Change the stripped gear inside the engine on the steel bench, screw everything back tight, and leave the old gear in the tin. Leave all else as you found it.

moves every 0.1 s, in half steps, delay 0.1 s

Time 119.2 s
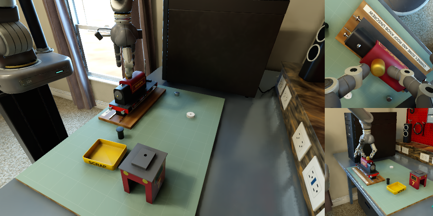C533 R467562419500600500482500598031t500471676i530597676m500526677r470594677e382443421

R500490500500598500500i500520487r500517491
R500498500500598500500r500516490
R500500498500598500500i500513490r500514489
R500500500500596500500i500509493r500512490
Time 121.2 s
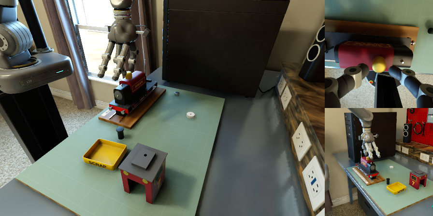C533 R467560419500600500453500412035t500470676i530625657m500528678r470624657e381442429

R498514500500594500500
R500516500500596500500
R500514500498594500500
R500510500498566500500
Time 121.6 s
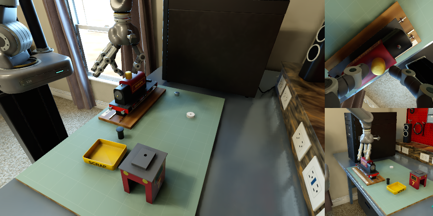C533 R467563419500600500406500466035t500470676i530625657m500528678r470624657e383443430

R500504500500528498500
hold
R500498500500498500500
hold
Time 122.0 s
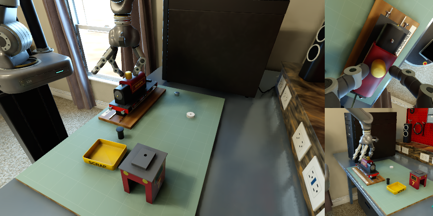C533 R467564419500600500400500497035t500470676i530625657m500528678r470624657e383443431

R500500500t500501500m500499500
R498502500500498500500t500505500m500495500
R500502500500496500500
R500502500500496500500m500495500
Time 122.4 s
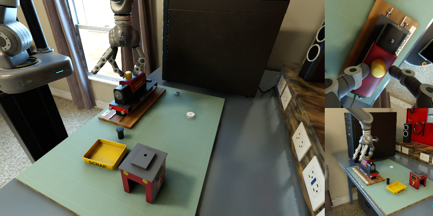C533 R467564419500600500400500495033t500471676i530625657m500527678r470624657e383443431

R500500500500494500500t500501500m500499500
R498500500500484500500t500507498i500498502m500489496r500497502
R500500498500472500500t500516494i500495505m500476490r500493506
R500500498500448500500t500524490i500491507m500466483r500492506
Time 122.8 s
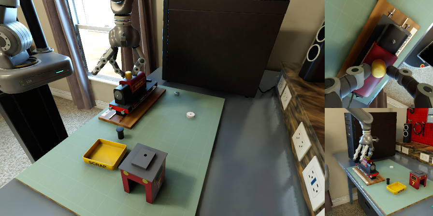C533 R467564419500600500401500488025t500474676i530625657m500522678r470623658e383443431

R500498500500420500500t500522491i500491507m500468485r500492506
R500498500500406500500i500492506r500492506
R500498500500402500500i500492505m500469486r500492505
R500498500500402500500t500520492i500492505m500470486r500492505
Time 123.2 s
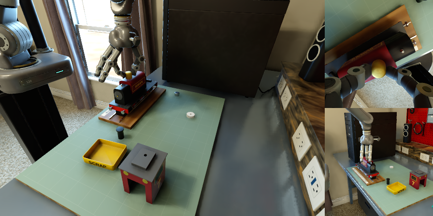C533 R467565419500600500422500438021t500476675i530615665m500521677r470614665e383443430

R502498500500402500500i500492505m500470487r500492505
R502498500500402500500t500519493i500492505m500471488r500492505
R502498500500402500500i500492505r500492504
R502498500500402500500t500518493i500492504m500472488r500492504
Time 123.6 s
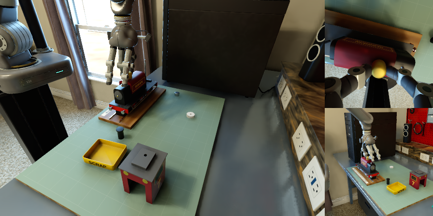C533 R467564418500600499487499401021t500477675i530605671m500521677r470605671e383443428

R502498502502402500500t500517493m500473488r500493504
R502498502502402500500t500517494i500496502m500474489r500495503
R502498502500402500500t500516494i500496501m500475489
R502498502500402500500i500497501
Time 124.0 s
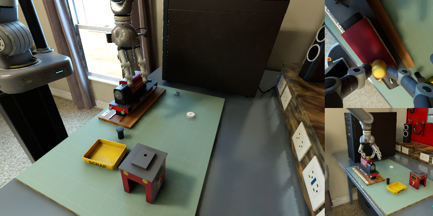C533 R467564418500600500559500419021t500477675i530597675m500521677r470596676e383443426

R502498504500402500500m500475490
R502498504500402500500t500515494m500476490
R500498504500402502500
R500498504500402502500
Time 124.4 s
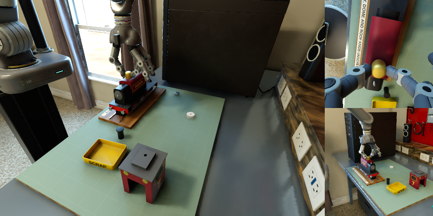C533 R467564418501600499598499482021t500476675i530594676m500521677r470595676e383443424

R500498504502402500500
R498498504502402500500
R498498504500402502500
R498498504500402502500
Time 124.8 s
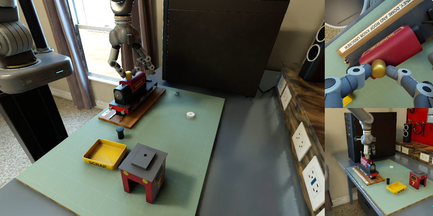C533 R467564418500600500578500563021t500476675i530594676m500521677r470595676e383443422

R498498504500404500500
R496498504500404500500
R496498504500402500500
R496498502500402502500
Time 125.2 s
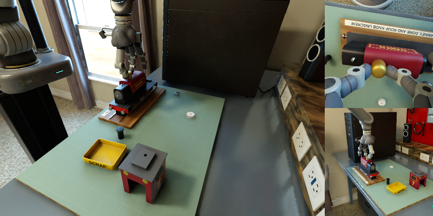C533 R467564418500600500523500597021t500476675i530594676m500521677r470595676e383443420

R496498502500402502500
R496498502500402500500
R496498502500412500500
R496498500500448500500
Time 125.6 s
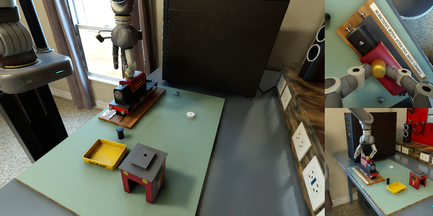C533 R467564419500600500449500586021t500476675i530594676m500520677r470595676e383443418

R498498500
hold
hold
R498498500500504500500t500512496m500483494
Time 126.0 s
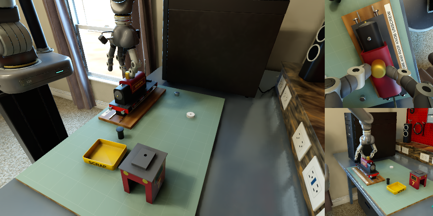C533 R467564419500600500431500572021t500476675i530594676m500520677r470595676e383443418

R498498500500508500500t500504499m500495499
R498498500500520500500t500499500m500501500
R498496500500538500500t500498500m500502500
R498492500500566500500t500497500m500503500
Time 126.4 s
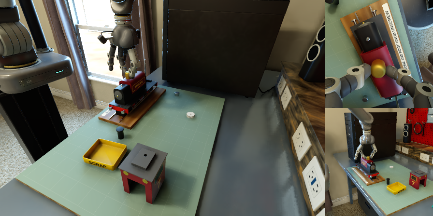C533 R467564419500600500437500577024t500474676i530594676m500521678r470595676e382443418

R500486500500588500500t500497500m500503500
R500484500500598500500
R500484500500598500500i500507497m500503500r500507497
R500486500500598500500i500516491r500517491
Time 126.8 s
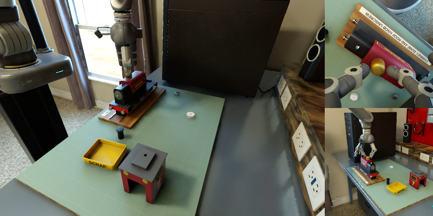C533 R467561419500600500503500600031t500471676i530595676m500525678r470595676e381442421

R500494500500598500500t500499500i500517491m500503500r500517490
R500500500500598500500i500516490r500516490
R500500500500598500500i500513491r500513490
R500500498500596500500i500512491r500511491
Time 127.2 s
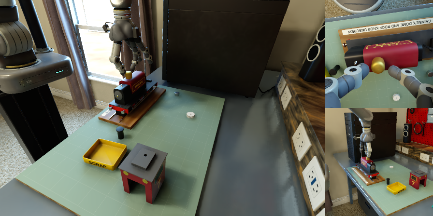C533 R467560419500600500564500577034t500470676i530612667m500527678r470613667e380442422

R500500498500596500500i500509493r500505496
R500500500500598500500
R500500500500598500500r500505496
R500500500500598500500r500503497
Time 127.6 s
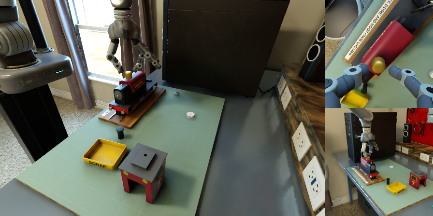C533 R467560419500600500599500511035t500470676i530624657m500528678r470621660e381442423

R498500500500598500500r500502498
R498500500500598500500r500502498
R500500500500598500500r500504496
R500500500500596500500
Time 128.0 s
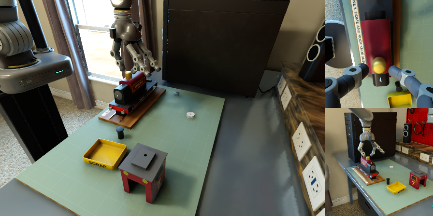C533 R467560419500600500580500440035t500470676i530625657m500528678r470622660e381442425

R500500498500596498500
R498498500500598498500r500504496
R498498500500598500500r500503497
R500500500500598500500
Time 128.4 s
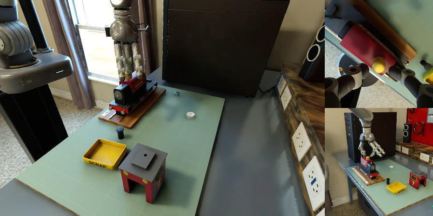C533 R467560418500600500516500401035t500470676i530625657m500528678r470622660e381442426

R500500500500598500500
R498502500500596500500
R500506500500596500500
R500512502500594500500r500503497
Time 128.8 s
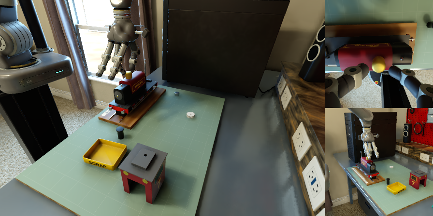C533 R467560418500600500444500417035t500470676i530625657m500528678r470621660e381442427

R500516502500594500500
R500516500498596500500
R500512500498582500500r500503497
R500506500500542500500
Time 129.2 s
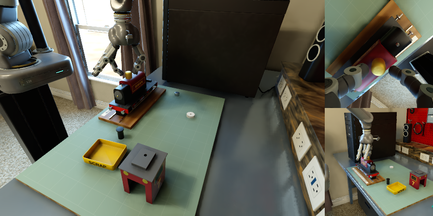C533 R467563419500600500403500477035t500470676i530625657m500528678r470620661e383443429

hold
R500498498500500500500r500503497
hold
R500500500t500505500m500496500r500506495
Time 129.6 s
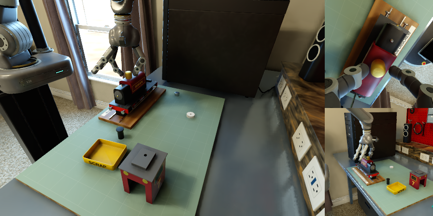C533 R467564419500600500400499496035t500470676i530625657m500528678r470618662e383443429

R500500500500496498500
R500502500500494498500t500505500m500496500
R500500500500494500500t500505500m500496500
R500500500500490500500t500501500m500499500
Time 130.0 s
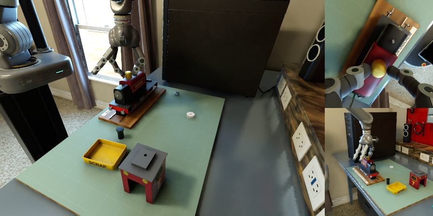C533 R467564419500600500400500493027t500474676i530625657m500524678r470624658e383443429

R498500500500478500500t500508497i500498502m500489496r500498501
R498500500500458500500t500515494i500494505m500478491r500495505
R500500500500430500500t500519492i500491508m500473488r500491507
R500500500500410500500i500492507r500491507
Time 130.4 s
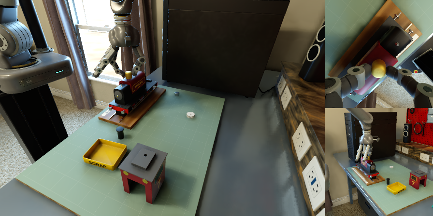C533 R467564419500600500405500468022t500476675i530621660m500521677r470620662e383443429

R500498498500404500500t500520492i500492506m500472488r500492506
R500498498500402500500t500521492i500492506m500470487r500492505
R500498500500402500500r500492505
R500498500500402500500i500498501r500493504
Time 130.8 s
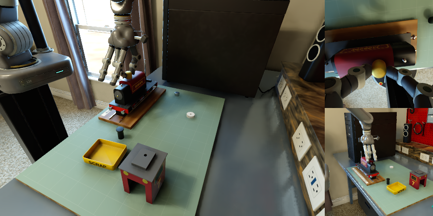C533 R467564418500600500452500412021t500477675i530609669m500521677r470609669e383443427

R502498500500402500500t500520492m500471487r500492504
R502498500500402500500
R502498500500402500500t500518493i500497502m500472488r500494503
R502498500500402500500i500495503r500494503
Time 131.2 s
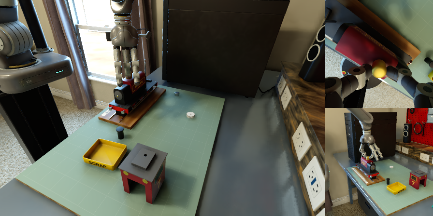C533 R467564418500600500526500403021t500477675i530608670m500521677r470601673e383443425

R502498500500402500500
R502498502500402500500i500498501m500473489r500496502
R502498502500402500500t500518493i500498501m500474489
R502498502502402500500i500498501
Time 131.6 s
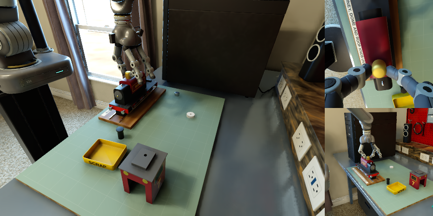C533 R467564418500600499586499448021t500477675i530603673m500521677r470595676e383443424

R502498502502402500500
R502498504500402500500t500517493i500498501
R500498504500402500500i500498501
R500498504500402500500
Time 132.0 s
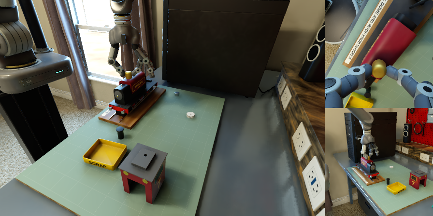C533 R467564418501600500598499522021t500477675i530601674m500521677r470595676e382443422

R500498504500402500500
R500498504500402502500
R498498504500402502500
R498498504500402500500
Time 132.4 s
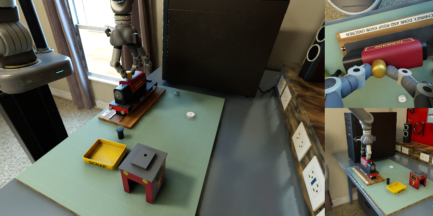C533 R467564418500600500556500583021t500477675i530600674m500521677r470595676e383443420

R498498504500402500500e498500500
R498498504500402500500
R498498504500404500500
R496498502500402500500
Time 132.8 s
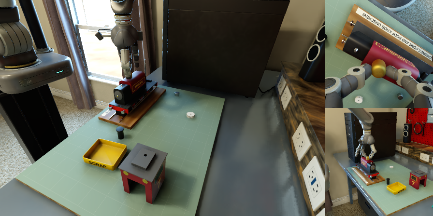C533 R467564419500600500483500599021t500476675i530600674m500521677r470595676e382443419

R496498502500404500500
R498498502500432500500
R498498502500472500500
hold
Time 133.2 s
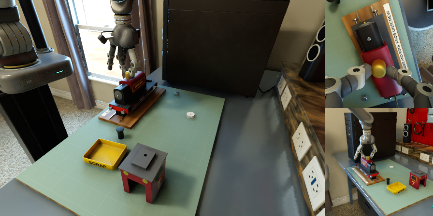C533 R467564419500600500431500573021t500476675i530600674m500521677r470595676e382443417

hold
R498498500500504500500t500512496i500499500m500483494
R498498500500508500500t500503499i500499500m500496499
R498498502500522500500t500499500i500501500m500501500
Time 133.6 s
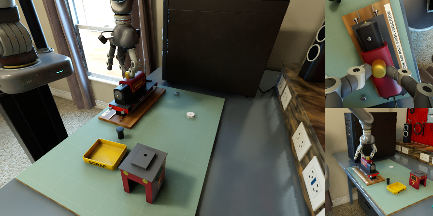C533 R467564419500600500432500573022t500476675i530599675m500521677r470595676e382443417

R498496502500540500500t500498500i500501500m500502500
R498492500500568500500t500497500m500503500
R498486500500592500500m500503500
R500484500500600500500
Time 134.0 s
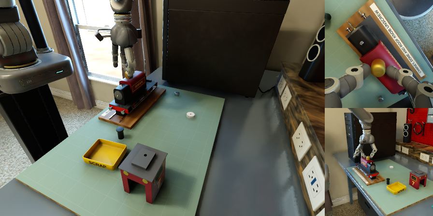C533 R467563419500600500467500594028t500473676i530600674m500524677r470595676e382443418

R500482500500602500500t500499500i500504497m500502500r500505497
R500488500500602500500t500498500i500513492m500502501r500517491
R500494500500600500500i500519487m500502501r500520488
R500500498500598502500m500502501r500516490
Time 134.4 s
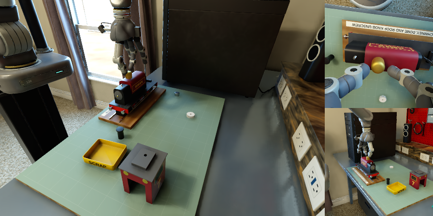C533 R467559419501600500543500590032t500471676i530608670m500526678r470605671e380442421

R500500498500598500500i500511491r500514489
R500500500500596500500i500507494m500501500r500511492
R500500500500598500500i500505496
R500500500500598500500i500503497r500504497
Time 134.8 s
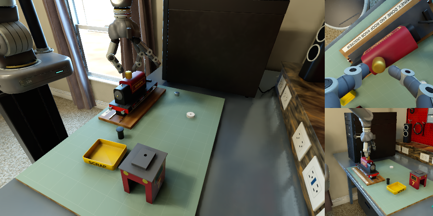C533 R467559419500600500593500536034t500470676i530622659m500527678r470622659e380442422

R500500498500598500500
R500500500500596498500
R500500500500596498500i500505496
R498500500500598500500i500505496
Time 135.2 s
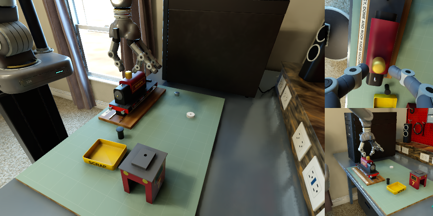C533 R467559418500600499588500453034t500470676i530620661m500528678r470625657e381442424

R498500500502598500500
R500500500500596500500
R500500498500596500500
R500500500500598500500
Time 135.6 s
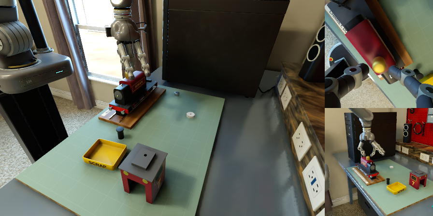C533 R467560418500600500541500409034t500470676i530625657m500528678r470624657e381442425

R498500500500598500500
R498498500500598500500
R500498500500598500500
R500502502500596500500
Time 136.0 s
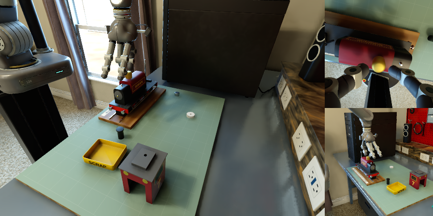C533 R467559418500600500466500406034t500470676i530625657m500528678r470624657e381442426

R500510500500594500500
R500514500498594500500
R500514500498594500500
R500514500500594498500
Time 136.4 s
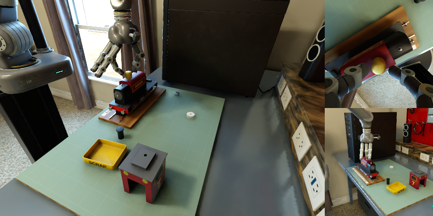C533 R467562419500600500412500453034t500470676i530625657m500528678r470624657e382442427

R500512500500574498500
R498504500500536500500
R500500500
R500500500500500500500
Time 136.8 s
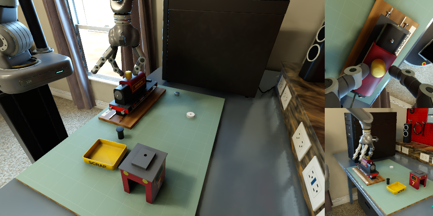C533 R467563419500600500400500495034t500470676i530625657m500528678r470624657e383443428

hold
hold
R500500500500498500500t500505500m500495500
R500500498500496500500
R500500498500494500500t500505500m500495500
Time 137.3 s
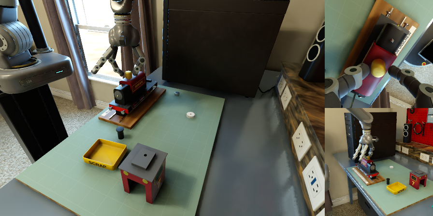C533 R467564419500600500400500494031t500472676i530625657m500526678r470624657e383443428

R500500500500492500500t500501500m500499500
R500500500500482500500t500506498i500498501m500491497r500499501
R500500500500466500500t500513495i500495504m500481492r500495504
R500500500500438500500t500519493i500493506m500472488r500491507
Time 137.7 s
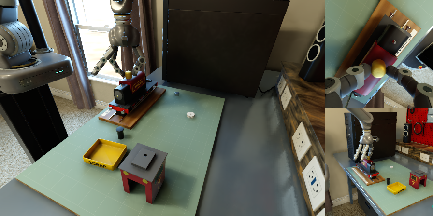C533 R467564419500600500402500483024t500475676i530623658m500522678r470624658e383443428

R500500500500414500500i500492506m500474488r500492507
R500498500500404500500t500519493i500492506m500472488r500492506
R500498500500402500500t500518493i500492506r500492506
R500500500500402500500i500492505m500473488r500492505
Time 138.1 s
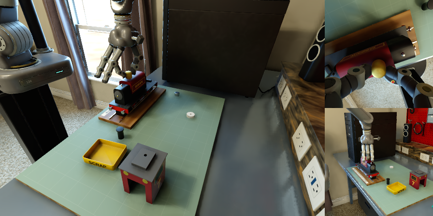C533 R467564418500600500433500426021t500476675i530614665m500521677r470614666e383443427

R500500500500402500500t500517494i500492505m500474489r500492505
R502498500500402500500i500492505r500492505
R502500500500402500500t500516494i500492505r500492504
R502500500500402500500i500492505m500475490r500494503
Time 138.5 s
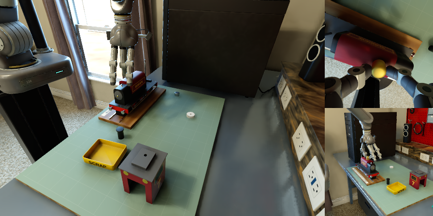C533 R467564418500600500502500400021t500476675i530605671m500521677r470604672e383443425

R502500500500402500500
R502500502502402500500i500496502r500495502
R502500502500402500500
R502500502500402500500t500515494r500495502
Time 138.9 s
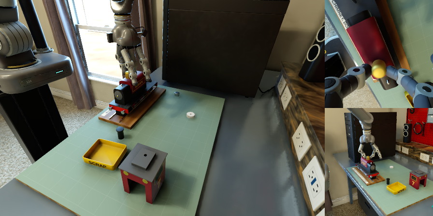C533 R467564418500600500571500429021t500476675i530598675m500521677r470598675e383443423

R502500502500402500500i500498500m500476490
R500500502500402500500
R500500504500402502500
R500500504500402502500
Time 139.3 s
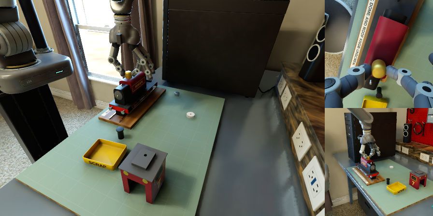C533 R467564418501600500600499497022t500476675i530595676m500521677r470595676e382443422

R500500504500402500500
R498500504500402500500
R498500504500402502500t500516494i500499501m500475490
R498500502500402502500
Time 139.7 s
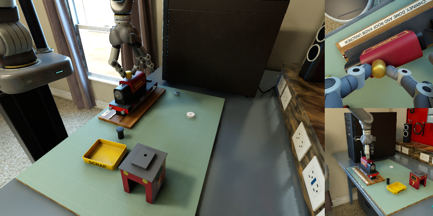C533 R467564418501600500574500567022t500476675i530595676m500521677r470594676e382443420

R498500502500402500500
R498500502500402500500
R498500502500404502500
R498502502500404502500
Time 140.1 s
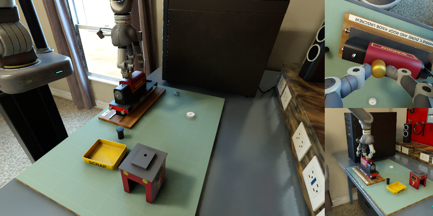C533 R467564419501600500507500600021t500476675i530595676m500521677r470594676e382443418

R498500500500402500500
R498500500500402500500m500477490
R498500500500422500500
R498498500500460500500
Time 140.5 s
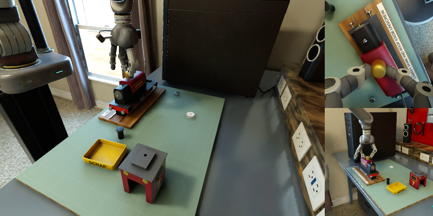C533 R467564419500600500438500579021t500476675i530594677m500521677r470594676e382443416

R498496500
R500494500
R500494500
hold
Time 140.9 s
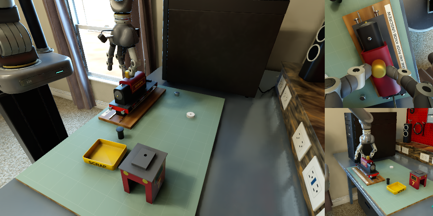C533 R467563419500600500430500572021t500476675i530594677m500521677r470594676e382443415

hold
hold
R498488500
R498476498500502500500
R492466484500510500500
